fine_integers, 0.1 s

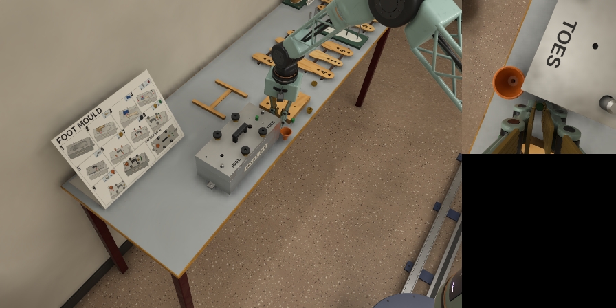R 903 -249 39, 0 0 -100, 97 25 0, 11. Base. Camera 431 728 1187, 36 -50 -79, -81 -59 1
90284,-24930,3933,19205,24845,31,1134,0,0,0

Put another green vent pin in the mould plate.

90283,-24929,5085,19203,24845,32,0,-5,-3,0
